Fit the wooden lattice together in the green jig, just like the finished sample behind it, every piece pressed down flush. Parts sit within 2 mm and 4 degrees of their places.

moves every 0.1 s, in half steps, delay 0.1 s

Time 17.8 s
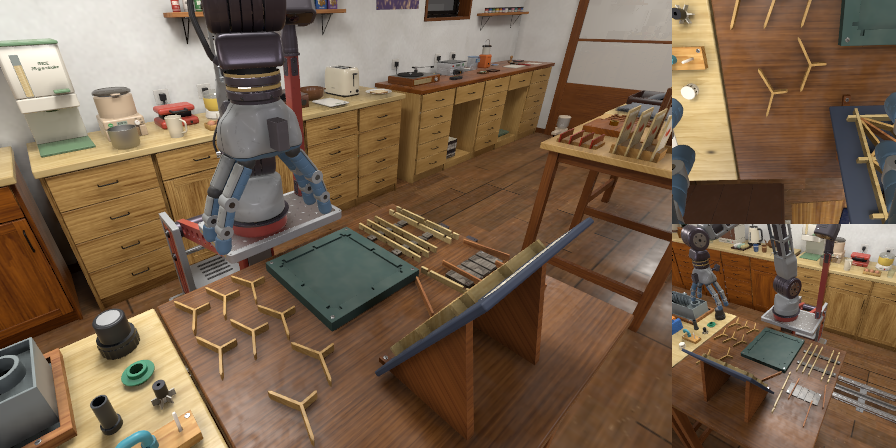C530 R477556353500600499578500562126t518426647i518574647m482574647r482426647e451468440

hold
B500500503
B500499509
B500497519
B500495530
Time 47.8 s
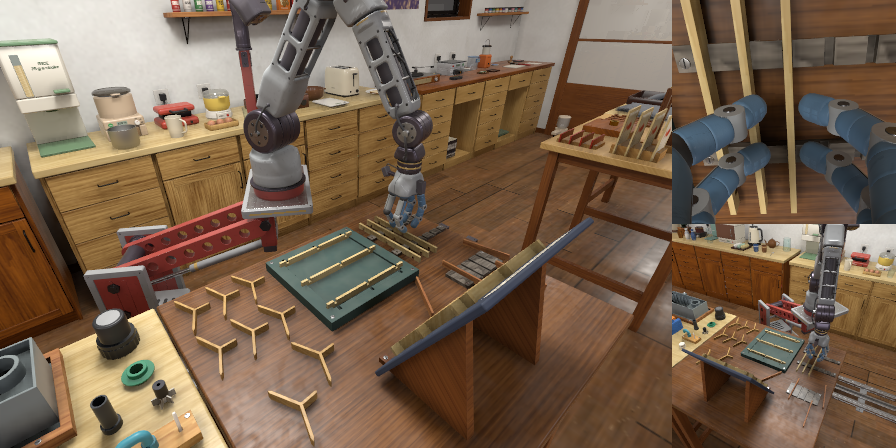C530 R543622459500600500579501562020t519482646i518518647m482519646r482482646e498481487

hold
hold
hold
R499516498t500502500i500497500m500497500r500503500
R498528499t500504500i500495500m500496500r500505500
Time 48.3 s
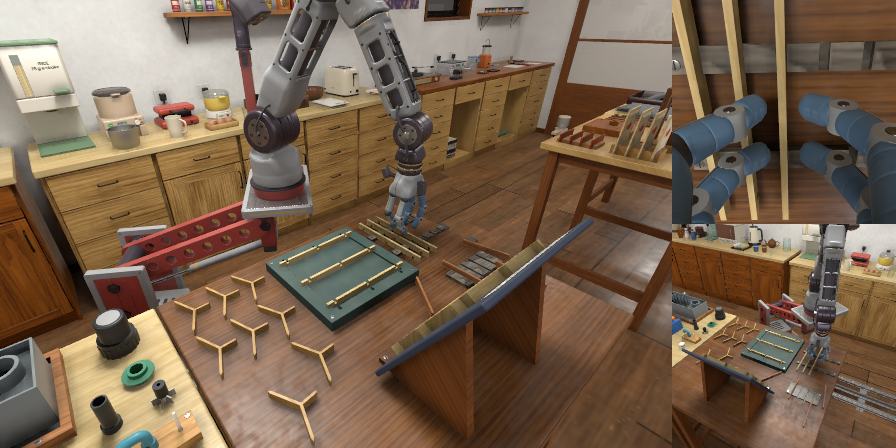C530 R543622460500600500578500563020t519482646i518518647m482519646r482482646e499481487

R498526499m500496500
R498512501t500504500i500495500m500496500r500505500
R500506500t500504500i500495500m500496500r500505500
R500504500t500504500i500495500m500496500r500505500
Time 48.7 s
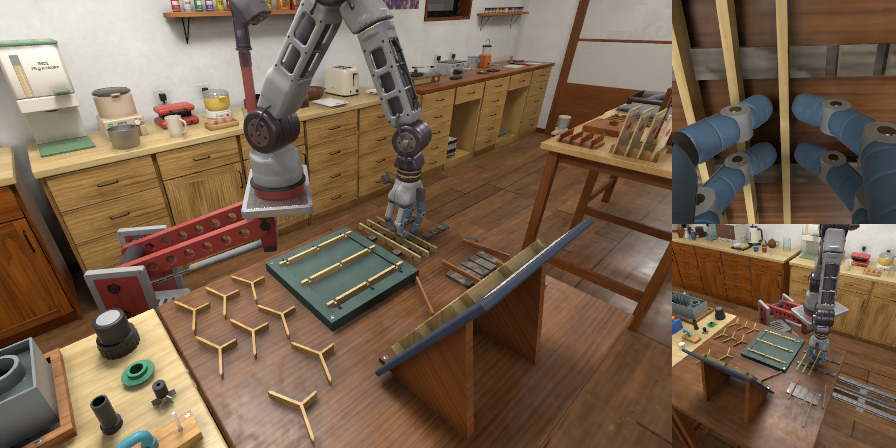C530 R543627460500600500578500562011t519486646i518513647m482514646r482487646e502483485

Rt500504500i500495500m500496500r500505500
Rt500504500i500499500m500496500r500505500
Rt500504500m500495500r500500499
Rt500502499i500493497m500496498r500505497
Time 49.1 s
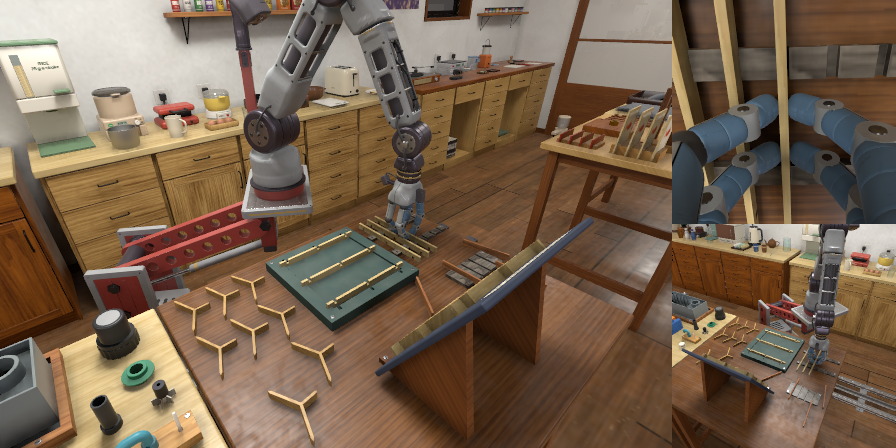C530 R543627460500600500578500562004t519490646i518510647m482511647r482491647e502484485

R500498500t500507496i500485493m500488494r500513494
R500482500t500511493i500478489m500482490r500520490
R499462498t500513494m500482491r500521490
R491440488t500512494
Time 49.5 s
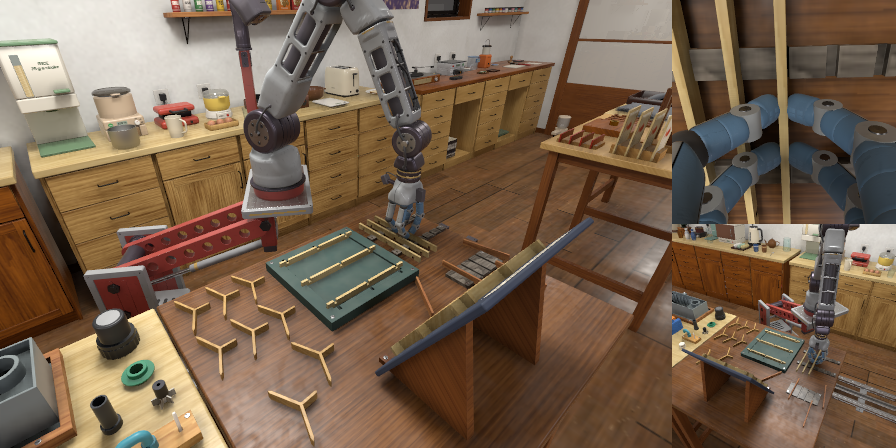C530 R543626460500600500578500562001t519491646i518508646m482509646r482492646e501483485

R477430475
R452448455
R437480438
R428498428
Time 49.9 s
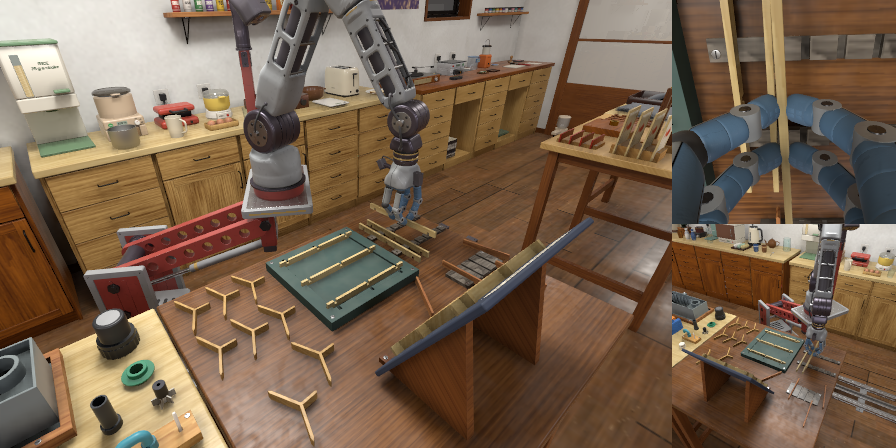C530 R538614455500600500578500562001t519491646i518508646m482509646r482492646e491477488

R428502428500500500500
R433514436
R443526445
R460526461
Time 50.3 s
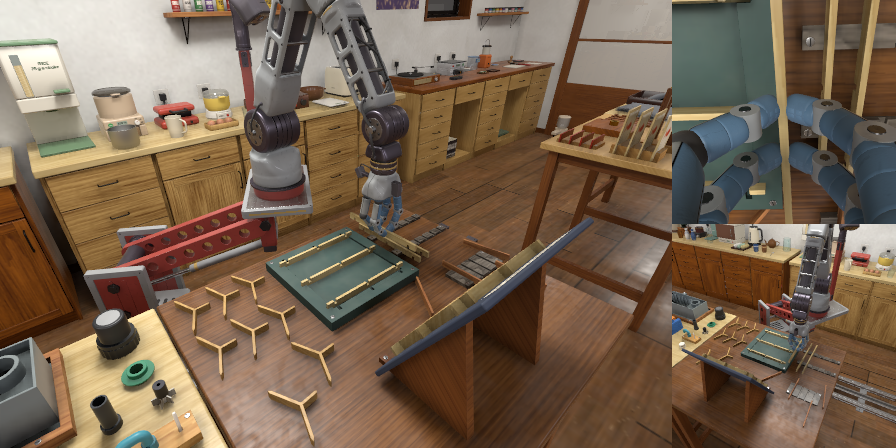C530 R523615440501600500578499562001t519491646i518508646m482509646r482492646e484477481

R475518478
R489512489
hold
hold
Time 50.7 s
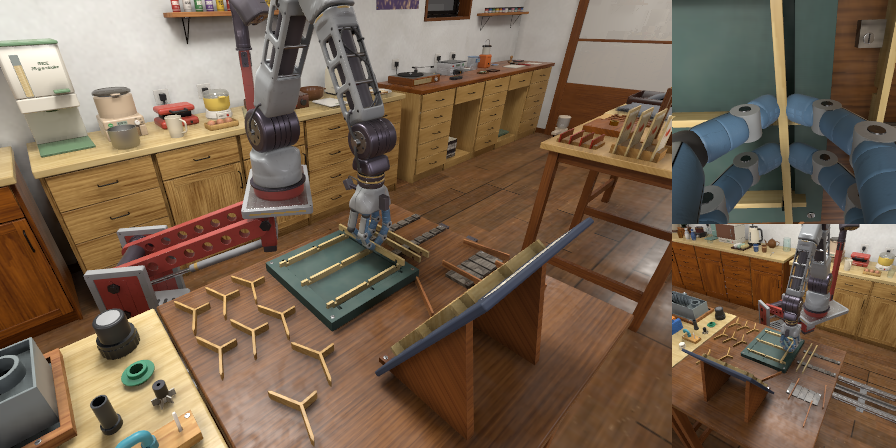C530 R517619434500600500578500563001t519491646i518508646m482509646r482492646e484479476

hold
R500500500
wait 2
R500502500
R500504500501504502500
R498506501501506502500
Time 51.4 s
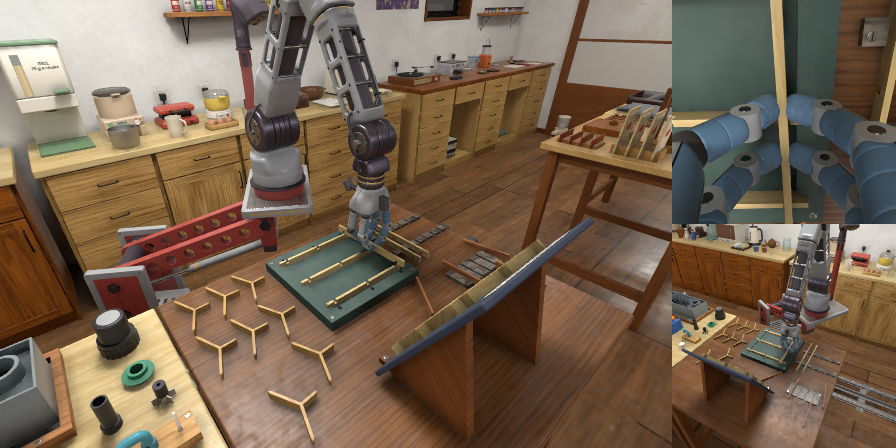C530 R517619434500600500578500562001t519491646i518508646m482509646r482492646e484479475

R501506502
R498508501502500499500i500481491r500519491
R498510501505500495500
R498512499508500492500
